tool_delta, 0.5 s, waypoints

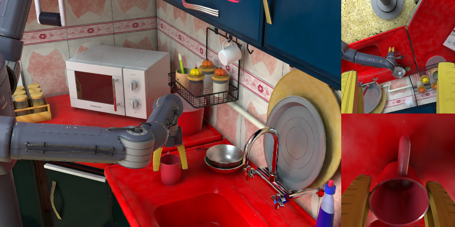R -22 907 1473, 1 100 0, 100 -1 8, 82. L -223 214 1519, 0 100 0, -18 0 98, 110. Camera 967, -1 42 91, 100 2 0

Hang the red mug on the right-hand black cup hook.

R500500500500500500478 L500500500
